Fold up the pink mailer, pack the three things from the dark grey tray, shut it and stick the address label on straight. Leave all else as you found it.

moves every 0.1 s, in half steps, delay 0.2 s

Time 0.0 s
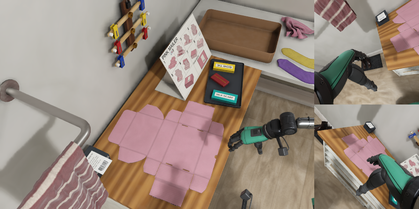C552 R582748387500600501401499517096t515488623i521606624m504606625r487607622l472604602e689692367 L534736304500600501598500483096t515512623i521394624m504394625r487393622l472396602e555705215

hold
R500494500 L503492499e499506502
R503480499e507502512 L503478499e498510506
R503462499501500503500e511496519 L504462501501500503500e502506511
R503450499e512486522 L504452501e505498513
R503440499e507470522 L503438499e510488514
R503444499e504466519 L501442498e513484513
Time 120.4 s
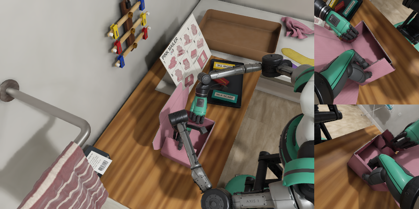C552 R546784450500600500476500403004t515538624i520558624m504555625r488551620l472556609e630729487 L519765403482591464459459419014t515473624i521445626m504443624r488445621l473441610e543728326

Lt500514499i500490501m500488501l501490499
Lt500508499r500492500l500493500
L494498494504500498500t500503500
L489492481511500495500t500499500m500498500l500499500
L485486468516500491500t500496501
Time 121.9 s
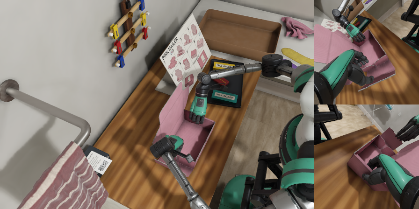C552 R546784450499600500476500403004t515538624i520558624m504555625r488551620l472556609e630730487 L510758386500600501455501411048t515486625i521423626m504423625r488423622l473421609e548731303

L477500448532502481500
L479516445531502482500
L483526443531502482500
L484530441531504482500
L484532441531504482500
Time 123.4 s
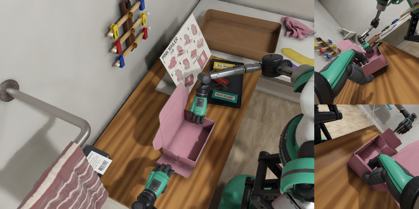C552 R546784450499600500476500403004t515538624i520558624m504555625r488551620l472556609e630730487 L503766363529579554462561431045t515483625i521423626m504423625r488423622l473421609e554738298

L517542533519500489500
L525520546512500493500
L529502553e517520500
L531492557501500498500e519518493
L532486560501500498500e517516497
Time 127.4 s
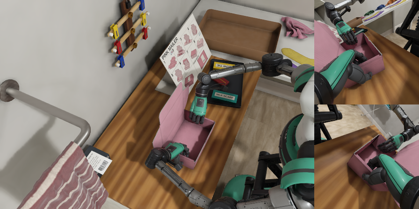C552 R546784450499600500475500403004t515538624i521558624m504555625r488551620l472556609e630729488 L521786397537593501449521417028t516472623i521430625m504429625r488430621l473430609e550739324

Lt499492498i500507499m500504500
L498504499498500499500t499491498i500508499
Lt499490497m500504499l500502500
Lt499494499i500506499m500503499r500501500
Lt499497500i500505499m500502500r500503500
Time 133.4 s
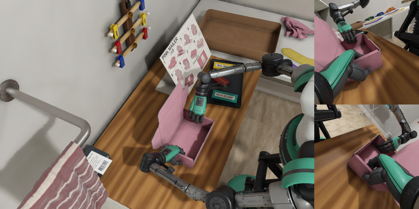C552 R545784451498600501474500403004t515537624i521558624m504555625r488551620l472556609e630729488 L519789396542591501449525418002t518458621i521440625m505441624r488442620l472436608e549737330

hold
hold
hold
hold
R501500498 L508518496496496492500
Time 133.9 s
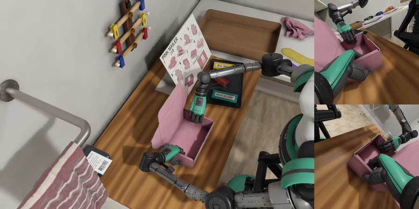C552 R545784451499600501474500403004t515537624i521558624m504555625r488551620l472556609e630729488 L518788396541591501447524418002t519458621i521440625m505441624r488442620l472436608e549737330

R502500497498498499500 L513532492493494488500
L514534490493494488500
L513534492
R497500501500500500500 L497500501500500500500
hold
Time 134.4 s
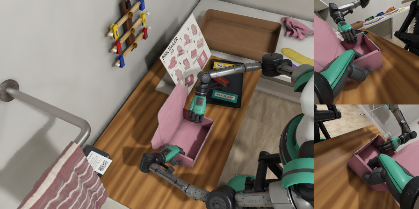C552 R545783451499600500475500403004t515537624i521558624m504555625r488551620l472556609e630729488 L518789396542591501449525418002t518458621i520440625m505441624r488442620l472436608e549737331

hold
hold
hold
L508512496496496492500
L513522492493494488500
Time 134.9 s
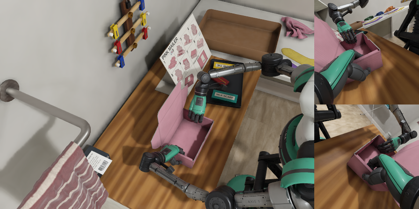C552 R544783451499600500475500403004t515537624i521558624m504555625r488551620l472556609e630729488 L518788396541591501448524418003t518458621i521440625m505441624r488442620l473436608e549737330

Rt501522491m500494497r500499499 L514524490493494488500
hold
hold
L513528492t501480491i500513495m500504498
L513534492t500493497i500505498m500501499r500501500
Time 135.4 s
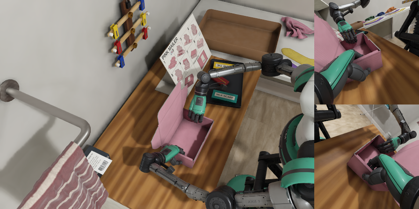C552 R544783451498600500475500403004t515537624i521558624m503555625r488552619l472556609e630729488 L518788396542591501449524417003t518458621i520440625m505441624r488442620l472436608e549738330

L513538492t500501500i500499500m500499500r500499500l500499500
L514544490t500501500i500499500m500499500r500498500l500498500
L514554490t499501500i500498500m500498500r500497500l500497500
L515556488t499501499i500497500m500497500r500497500l501497500
R497502501 L497500501498500499500t499498499i500499500m500499500r500499500l502499500
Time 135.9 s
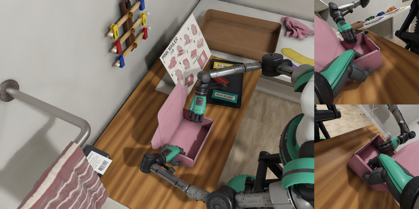C552 R544783451498600500475500403004t515538624i521558624m503555625r488552619l472556609e630729488 L519790396541591503449526418008t519462621i520439625m505440624r488441620l470435608e549738330

L496502499499500497500t499496499i500501500m500501500l503500500
Lr500501500
Lt499496499
L503502499
L501502498494500494500t499499499i500497500m500497500r500497500l500497500
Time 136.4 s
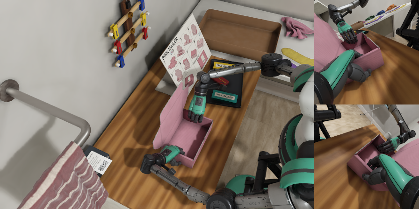C552 R544784451499600500475500403004t515538624i521558624m503555625r488552619l472556609e630729488 L518790397539592505449526418008t518462621i520439625m505440623r488440620l472434608e550739329

Ri499486494r500499500 L506496494491500489500t498510501i500491500m500490501r500489501l499490501
L511488488484500484500t497516503i500489501m500488502r500488501l500489501
L509484489487500498500t498517503r500490501l501488500
L503484495493502517500t499510502l502492499
L497484501500504529500m499498500l501497499
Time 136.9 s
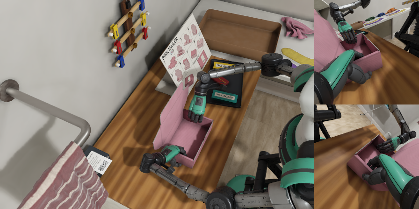C552 R544784451499600500475500403004t515538624i521558624m503555625r488552620l472556609e630729488 L519788395543590499450523417032t515476624i520429625m505429625r488428621l472423609e549739329

L496482502500504532500l500503500
L496482502500504532500l499505501
L496484502502504533500
L495484504503504531500i501499500l500502500
L495486504502504530500
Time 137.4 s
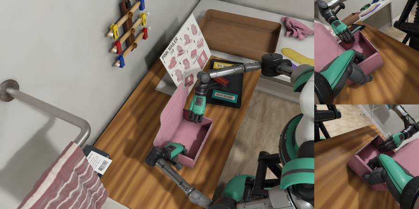C552 R544784451499600500475500403004t515538624i521558624m503555625r488552620l472556609e630729488 L517784396517599498443508418038t515480624i520428626m504427625r488427621l472423609e550740320

L499490502501502520500
L500496500
hold
hold
R500496500t501518493i499489496m501495498
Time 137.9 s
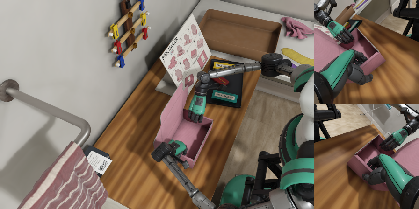C552 R544784451499600500475500403004t515538624i521558624m503555625r488552620l472556609e630729488 L516782396502600498441500419038t515480624i521427626m504427625r488427621l473424609e551740316

R500494500498502499500t500507498i500496498m500498499r500499500
R501498498491504492500t500499500i500501500m500501500r500501500
R502506497481508485500t500499500r500501500l500502500
R502512494475510480500t500498500i500502500m500502500r500502500l500503500
R503514495473510479500t500498500i500502500m500502500r500503500l500503500
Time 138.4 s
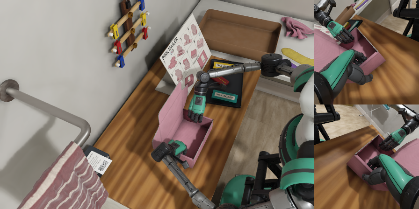C552 R544783451502600496473497404007t515536624i521560624m503556625r488553620l472556609e629729488 L516782396503600498441500419038t515480624i521427626m504427625r488427621l473424609e551740316

R503514495474508478500t500495500i500505500m500506500r500507500l500506500
R503514495474508478500t500488500i500511501m500512500r500513501l499512500
R503514495474510478500t500490500i500509501m501511500r500513501l499512500
R502516497476510482500t500494500i500505501r500509501l500508500
R501522498485506487500i500499500r500504501
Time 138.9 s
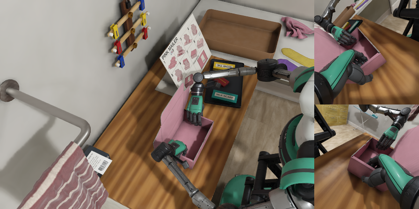C552 R546787448521593470462480410028t515525624i521569625m503567625r488565621l471568609e624734482 L516782396503600498441500419038t515480624i521427626m504427625r488427621l473424609e551740316

R502530497i500499500l501501500
R502534497i500499500r500501500
R506540499
R508548498
R510550499
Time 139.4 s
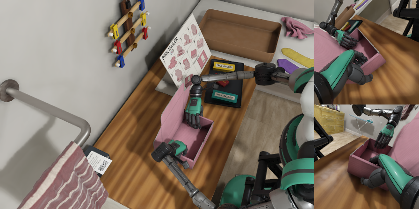C552 R545790447521591464459475412030t515524624i521569626m504569625r488569621l472571609e622736480 L517782396502600499441500419038t515480624i521427626m504427625r488427621l473424609e551740316

R512530501
R512510503
R509498501e490492501
R506492502
R506488502
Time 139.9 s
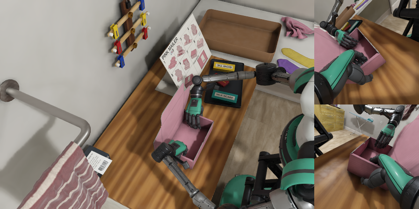C552 R546790447522591465459476412030t515524624i521569626m504569625r488570621l471571609e623736481 L516783396503600498441500419038t515480624i521427626m504427625r488427621l473424609e551741316

R504488501
R502490501
hold
hold
hold
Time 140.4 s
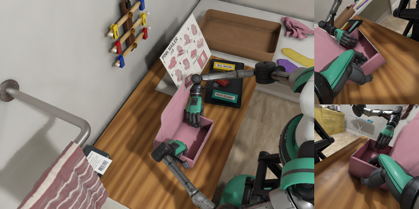C552 R546788448525590464458476412030t515524624i521569626m504569625r488570621l472572609e622735481 L516782396503600498441500419038t515480624i521427626m504427625r488427621l473424609e551740316

R501482498t500495500i500506500m500505500r500506500l500506500
R501462498502500501500t500489500i500511500m500511500r500511500l500511500
R501434498512504508500t500484500i500516500m500516500r500516500l500516500
R504416498523506516500t500482500i500517500m500518500r500516500l500517498
R511410502531508518500t500486500i500513500m500513500r500514500l500512498
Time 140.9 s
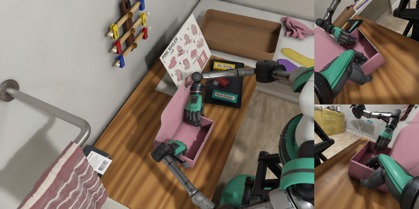C552 R546781448523591466458478412049t515515624i521579626m504579625r488580621l472582609e625732484 L516782396503600498441500419038t515480624i521427626m504427625r488427621l473424609e551740316

R519420511531508518500m500508500r500508500
R534446532523504516500
R549474557515496510500
R564500577508494506500e566468523
R570512586508492506500e573466520
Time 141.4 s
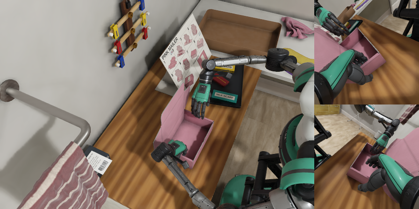C552 R552765455508599487457492410077t515501624i521592626m504593625r488593622l472594607e638723493 L516782396503600498441500419038t515480624i521427626m504427625r488427621l473424609e551740316

R572516590508494506500e574466516
R573518588508492506500e570466511
R572516590508492506500
R572518590508492506500
R572518590508494506500
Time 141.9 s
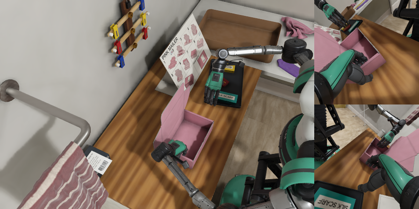C552 R570769477503600494463496407077t515501624i521592626m504593625r488593622l472594607e657714497 L516782396503600498441500419038t515480624i521427626m504427625r488427621l473424609e551740316

R568516585509494504500
R544508553
R518504519
R502500501500500500500
R498500499
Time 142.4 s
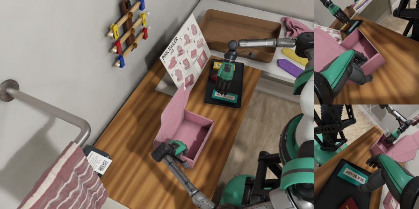C552 R583772494500600500467500406077t515501624i521592626m504593625r488593622l472594607e666707497 L516782396503600498441500419038t515480624i521427626m504427625r488427621l473424609e551740316

hold
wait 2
Ri500501500
Rt500497500i501505500m501502500r500493500l501499501
Rt500492500i501508500m501507500r500468491l503480503
Rt500489499i502509500m502511500r502450467l506453492
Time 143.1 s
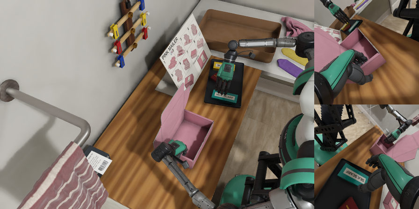C552 R583772494500600500466500406078t515500624i521594626m504593625r488592622l472594607e666707497 L516782396503600498441500419038t515480624i521427626m504427625r488427621l473424609e551740316

Rt500490499i502509499m502511500r502457450l506446466
Rr502479456l504467453
Rr501496476l501490463
Rl499503483
Rl500501494
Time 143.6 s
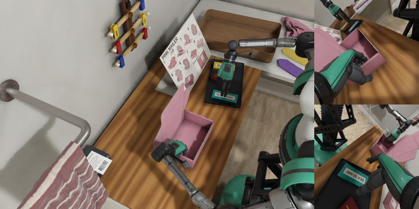C552 R583772494500600500466500406096t515488623i524604625m506606626r490540569l478538566e666707497 L516782396503600498441500419038t515480624i521427626m504427625r488427621l473424609e551740316

Rr500500498
Rl501500498
R500502500t500508502i500497501m500498500l501500499
R501516498t500510502i500492501m500492500
R502532497i500489500m500489499
R502542497t500506500m500490500
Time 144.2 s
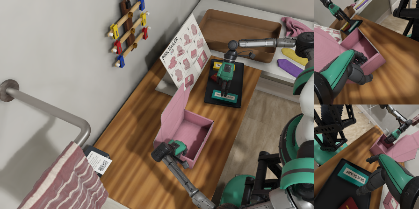C552 R583773494500600500467500406093t515494624i524601626m506603626r490540566l479539560e666708497 L516782396503600498441500419038t515480624i521427626m504427625r488427621l473424609e551740316

R501542496i500497498m500495500
R501542496t500503500m500497500
R501542498t500503500i500499500m500497500
R501540498t500501500i500501500m500499500
R501538498
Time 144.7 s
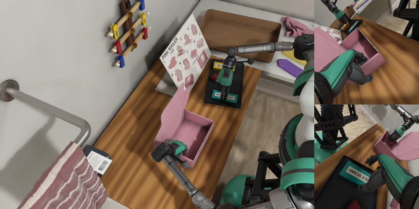C552 R583784493500600500467500406077t515501625i524593625m506593625r490540566l479539560e664711496 L516782396503600498441500419038t515480624i521427626m504427625r488427621l473424609e551740316

R501534498i500501500
R500528500
R500518500
hold
Ri500498501m500501500
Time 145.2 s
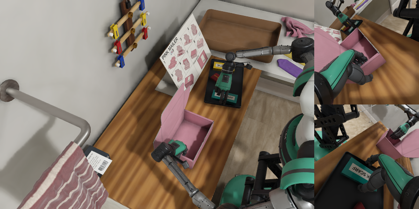C552 R583790493499600499467499406077t515501624i524594625m506592625r490540566l479539560e663714496 L516782396503600498441500419038t515480624i521427626m504427625r488427621l473424609e551740316

hold
Rt500503500m500497500
Rt500505500m500495500
Ri499500500
R502512501t500505500m500495500
Rt500505500m500495500
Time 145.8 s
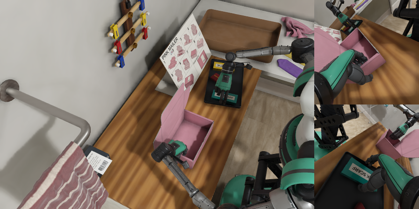C552 R583790493499600498467498406072t515504624i524593625m506589625r490540566l479539560e663715496 L516782396503600498441500419038t515480624i521427626m504427625r488427621l473424609e551740316

Rm500495500
Rt500504500i500499500m500495500
Rt500504500m500495500
Rt500501500i500497501m500499500
Rt500506500i500495501m500498500r500500499l500500499
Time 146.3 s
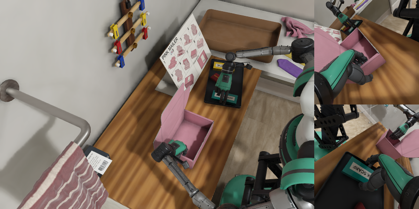C552 R583790493499600498467498406064t515509624i524594625m506582625r490540566l479539560e663715496 L516782396503600498441500419038t515480624i521427626m504427625r488427621l473424609e551740316

Rt500511499i499493501m500496499r500500497l500500497
Rt500512499i499493501m500495499
Rt500511499i499492501m500493499r500500497l501500497
Rm500491499r500500497l501501498
Rl501501498
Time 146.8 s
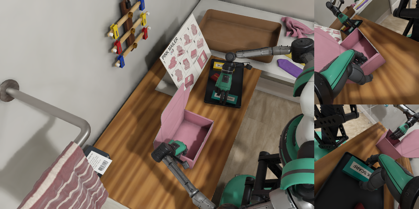C552 R583790492499600498467498406060t516513624i524592625m506584625r490540563l479539556e663715496 L516782396503600498441500419038t515480624i521427626m504427625r488427621l473424609e551740316

Rt499508500r500500497l500500498
Rm500491498l500500498
Rr500501497l500500498
R502510504
R502500504t500510499r500501498l500501498
R502484504
R501460503r500501498
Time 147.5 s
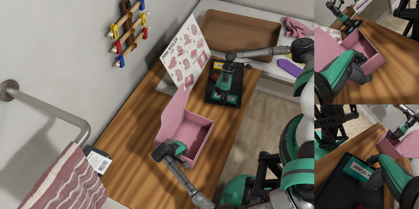C552 R583790492499600498467498406061t516512625i524592625m506582625r490541558l479540553e663714496 L516782396503600498441500419038t515480624i521427626m504427625r488427621l473424609e551740316

R500440500
R501430498
R501432498t499509499m500492499r499502499l500501499
R500454500
hold
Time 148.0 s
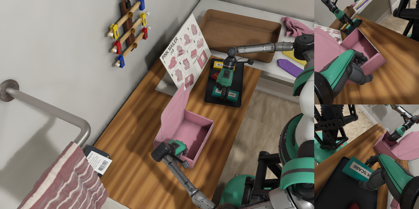C552 R583778493500600500466500406057t516512625i523585626m506583625r490542556l478541552e666709496 L516782396503600498441500419038t515480624i521427626m504427625r488427621l473424609e551740316

hold
hold
R483488479500514500500
R467478459500530500500
R459472446500538500500t499510499i500497499m500489498
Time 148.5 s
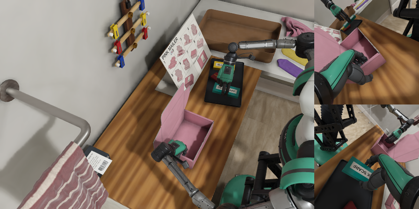C552 R583774493500600500466500406057t516513624i523585626m506583625r490543556l478542551e666708496 L516782396503600498441500419038t515480624i521427626m504427625r488427621l473424609e551740316

R459474446500538500500
R456474447500538500500
R458474448500538500500
R458474448500538500500
R458474448500538500500
